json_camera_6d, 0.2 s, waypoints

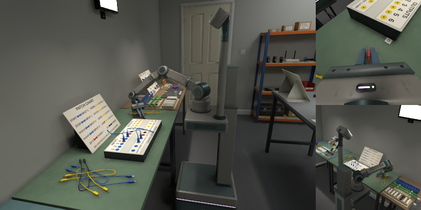R -137 94 1621, 40 79 -47, -88 19 -43, 16. Base. Camera 639, -5 -95 -32
{"arm": {"position": [-0.137, 0.094, 1.621], "rotation": [0.250, -0.583, -0.773, -0.882, 0.191, -0.430], "gripper": 0.016}, "base": [0.000, 0.000, 0.000]}

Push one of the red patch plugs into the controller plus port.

{"arm": {"position": [-0.130, 0.097, 1.609], "rotation": [0.289, -0.472, -0.833, -0.891, 0.187, -0.415], "gripper": 0.013}, "base": [0.000, 0.000, 0.000]}
